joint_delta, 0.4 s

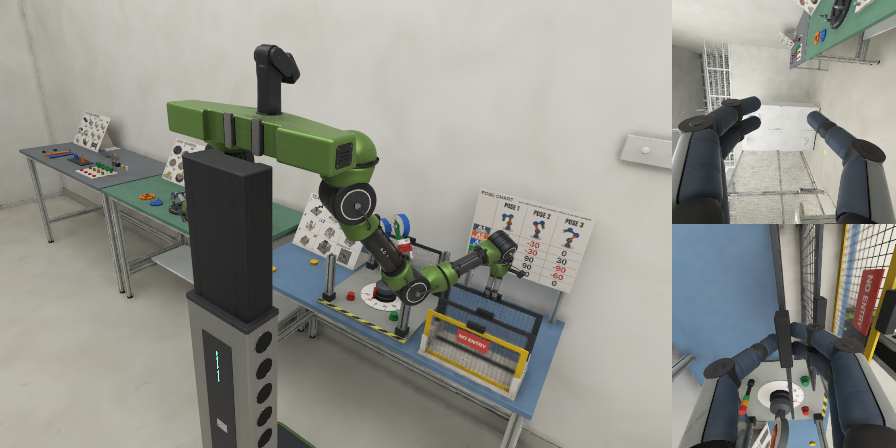R joints 33 31 80 21 -77 149, 625 -524 1041, 1 0 -100, -100 0 -1, 7, tips 0 -12 144, 12 13 146, -12 13 146. L joints 77 -17 140 0 -77 0, 180 659 1176, 22 97 -7, -2 -7 -100, 49, tips 0 34 146, 12 -33 146, -12 -32 146. Torso joints 734. Base. Camera -735 -755 1842, 75 51 -41, 59 -81 6

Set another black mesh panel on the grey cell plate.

R500561575495372549493t500530482i500475487m500474487 L500500500500500500499t500500500i500500500m500500500 B500500500
